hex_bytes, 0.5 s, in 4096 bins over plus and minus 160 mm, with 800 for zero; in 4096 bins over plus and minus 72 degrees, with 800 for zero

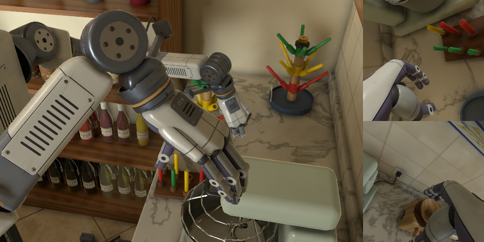R 20 414 392, 0 100 0, 93 0 -36, 96, tips 15 -12 123, 21 106 124, 4 106 125, -13 107 122, -28 104 102. L 151 791 948, 15 86 49, -45 -38 81, 36, tips 15 -22 125, 24 -72 126, 6 -72 126, -10 -40 66, -21 -39 60. Base. Camera 969, -1 63 78, 100 1 0

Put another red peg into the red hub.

800800800800800800000800800800800800800800800800800800800800800800A4F65F6CA9AF6E28F0A07800800800800800800800800800800800800800800800800800800
